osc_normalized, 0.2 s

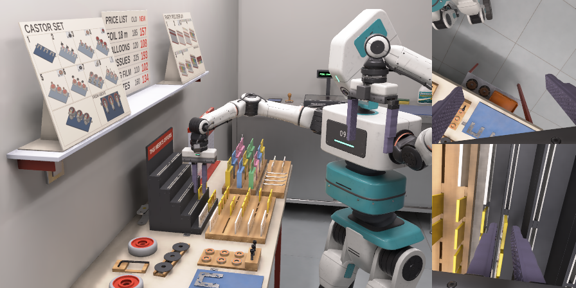R 530 -379 108, 0 0 -100, 78 -63 0, 22. L 330 300 444, 0 0 -100, 0 100 0, 128. Base. Camera 1277 1258 807, -43 -86 -27, -89 45 -1

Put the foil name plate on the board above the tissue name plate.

[0.000, 0.000, 0.000, 0.000, 0.000, 0.000, 0.66, 0.000, 0.000, 0.000, 0.000, 0.000, 0.000, -1.00, 0.000, 0.000, 0.000]
